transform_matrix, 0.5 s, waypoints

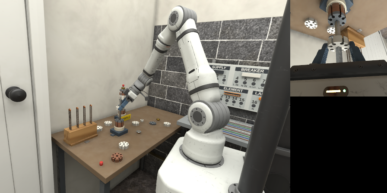R 549 -150 170, 50 35 -80, -57 82 0, 51. Base. Camera 42 585 450, 42 -88 -23, -89 -45 9
matrix: -0.653 -0.570 0.498 0.549 -0.454 0.821 0.345 -0.150 -0.606 0.000 -0.796 0.170; gripper: 0.051
base: 0.000 0.000 0.000

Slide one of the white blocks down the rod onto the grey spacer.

matrix: -0.630 -0.570 0.528 0.550 -0.433 0.822 0.370 -0.150 -0.645 0.004 -0.764 0.107; gripper: 0.048
